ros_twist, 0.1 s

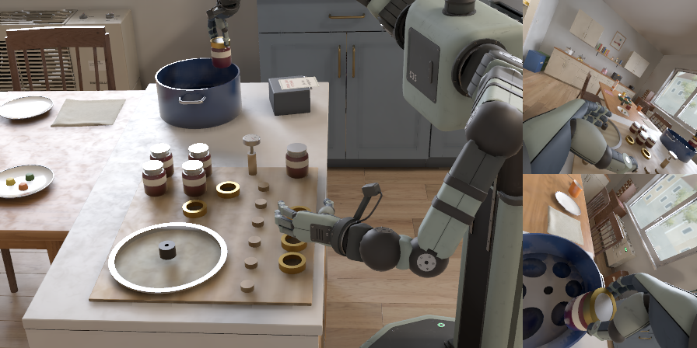R 410 -737 1021, -7 -2 -100, 30 -95 0, 50, tips 12 8 104, 20 70 105, 5 70 106, -9 37 47. L 485 266 1053, -16 -98 -15, -99 16 0, 71, tips 12 2 104, 17 -80 105, 3 -81 105, -11 -81 103. Base. Camera 847 1394 1792, -21 -84 -49, -96 27 -5

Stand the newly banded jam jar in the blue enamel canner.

right_twist: {linear: {x: -0.003, y: -0.049, z: -0.027}, angular: {x: 0.00, y: 0.00, z: 0.00}}
right_gripper: {position: 0.034}
right_thumb: {thumb_x: 0.000, thumb_y: 0.000, thumb_z: 0.000}
right_index: {index_x: 0.000, index_y: 0.000, index_z: 0.000}
right_middle: {middle_x: 0.000, middle_y: 0.000, middle_z: 0.000}
right_ring: {ring_x: 0.000, ring_y: 0.000, ring_z: 0.000}
left_twist: {linear: {x: 0.000, y: 0.000, z: 0.000}, angular: {x: 0.00, y: 0.00, z: 0.00}}
left_gripper: {position: 0.071}
left_thumb: {thumb_x: 0.000, thumb_y: 0.000, thumb_z: 0.000}
left_index: {index_x: 0.000, index_y: 0.000, index_z: 0.000}
left_middle: {middle_x: 0.000, middle_y: 0.000, middle_z: 0.000}
left_ring: {ring_x: 0.000, ring_y: 0.000, ring_z: 0.000}
cmd_vel: {linear: {x: 0.000, y: 0.000}, angular: {z: 0.00}}
